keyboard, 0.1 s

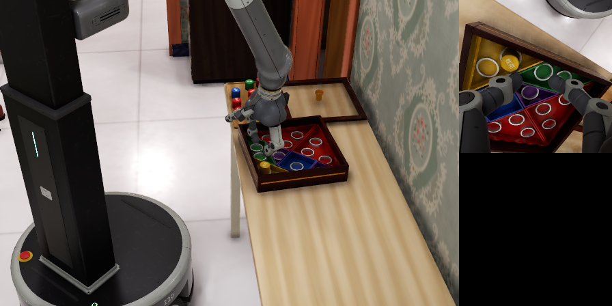R 89 1041 1429, -8 99 12, -53 -14 83, 35, tips 0 -30 175, 30 121 160, 0 28 178, -30 119 162. Base. Camera 1814, 0 60 80, 100 0 0

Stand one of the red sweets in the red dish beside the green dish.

> a5 w24
